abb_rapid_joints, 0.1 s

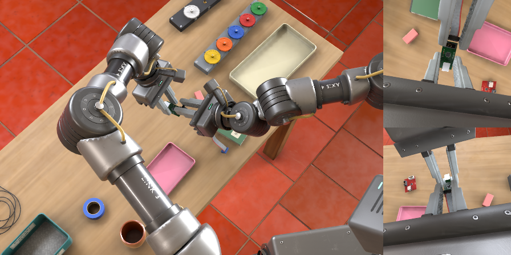R joints 88 -11 -99 86 -35 -38 -63, 538 261 139, 52 64 -56, 79 -61 4, 16. L joints 107 35 -122 78 -65 40 6, 562 291 107, -21 -34 -92, -78 62 -5, 24. Torso joints 655. Camera -38 358 1314, 40 -9 -91, -15 -99 2
T_ROB_R: MoveAbsJ [88.3,-10.8,-98.8,86.4,-35.3,-37.8,-63.0], vmax, fine, tool0;
T_ROB_R: g_MoveTo 16.1;
T_ROB_L: MoveAbsJ [106.6,35.1,-122.5,78.3,-64.8,40.5,6.1], vmax, fine, tool0;
T_ROB_L: g_MoveTo 23.8;
Set_torso [655.1];

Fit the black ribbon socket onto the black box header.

T_ROB_R: MoveAbsJ [88.3,-10.8,-98.8,86.4,-35.3,-37.7,-63.1], vmax, fine, tool0;
T_ROB_R: g_MoveTo 0.1;
T_ROB_L: MoveAbsJ [106.7,35.1,-122.0,79.5,-65.0,39.4,7.7], vmax, fine, tool0;
T_ROB_L: g_MoveTo 0.1;
